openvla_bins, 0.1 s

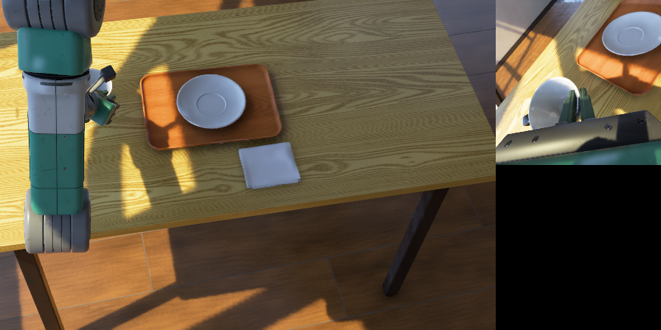R -305 -147 1701, 21 -17 96, 84 54 -8, 8. Base. Camera 1438, 5 -56 -82

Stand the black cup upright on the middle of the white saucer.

128 128 127 128 128 128 0 128 128 128
